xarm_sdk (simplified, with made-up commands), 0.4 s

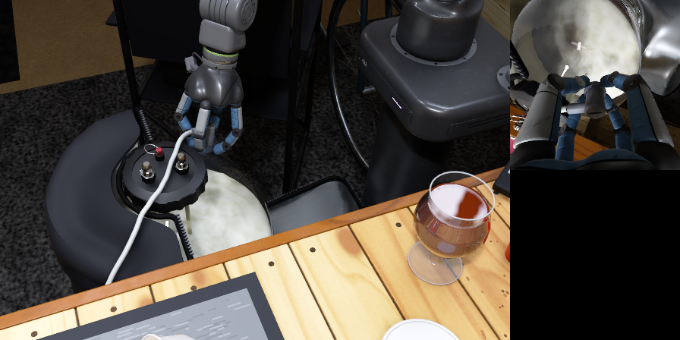R 494 34 755, 29 24 -93, -80 59 -9, 29, tips 0 -22 146, 22 0 146, 0 23 146, -23 0 146. Camera 679 784 1517, -24 -63 -74, -94 35 1
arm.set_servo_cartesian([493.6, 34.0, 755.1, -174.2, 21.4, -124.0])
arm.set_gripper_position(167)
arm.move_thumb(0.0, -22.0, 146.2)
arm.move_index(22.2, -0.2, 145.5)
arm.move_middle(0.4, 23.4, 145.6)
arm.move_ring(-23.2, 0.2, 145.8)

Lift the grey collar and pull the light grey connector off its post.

arm.set_servo_cartesian([493.6, 33.9, 755.1, -174.3, 21.4, -123.6])
arm.set_gripper_position(180)
arm.move_thumb(0.0, -23.8, 145.6)
arm.move_index(22.7, -0.4, 145.3)
arm.move_middle(0.5, 23.9, 145.4)
arm.move_ring(-23.6, 0.4, 145.5)
